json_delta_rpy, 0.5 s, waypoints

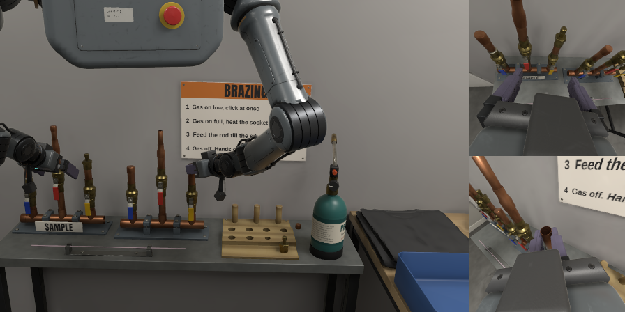R 322 -218 992, 89 30 -34, 33 -95 1, 20. L 375 172 1006, 67 -42 -62, -53 -85 0, 94. Base. Camera -934 153 1472, 88 -36 -32, -37 -93 3

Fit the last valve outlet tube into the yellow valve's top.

{"right": {"position": {"x": 0.2, "y": 0.0, "z": -11.9}, "rotation": {"roll": -0.1, "pitch": 0.6, "yaw": 0.0}, "grip": 0.00}, "left": {"position": {"x": 0.2, "y": -0.1, "z": 0.1}}}
